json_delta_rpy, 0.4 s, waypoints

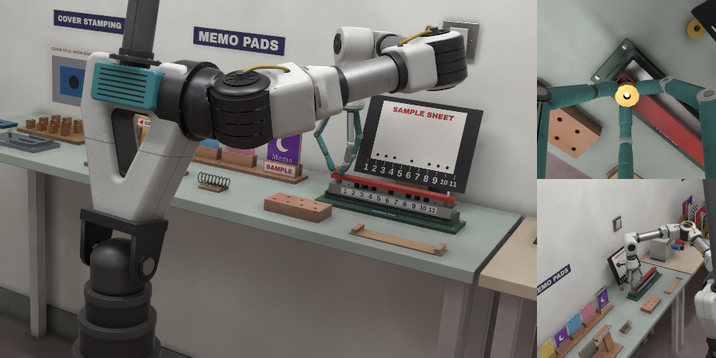R 614 -141 83, 0 0 -100, 24 -97 0, 19, tips 0 -16 198, 14 9 198, -14 7 199. Base. Camera -949 -852 530, 83 48 -27, 52 -85 7

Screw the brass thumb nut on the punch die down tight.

{"arm": {"position": {"x": 1.1, "y": -0.6, "z": 0.5}, "rotation": {"roll": -0.1, "pitch": 0.0, "yaw": -60.6}, "grip": 0.03, "thumb": {"thumb_x": 0.0, "thumb_y": 18.4, "thumb_z": -6.6}, "index": {"index_x": -22.8, "index_y": -14.7, "index_z": -10.0}, "middle": {"middle_x": 24.6, "middle_y": -13.1, "middle_z": -10.9}}, "base": {"forward": 0.0, "left": -0.1, "turn_left": 0.0}}
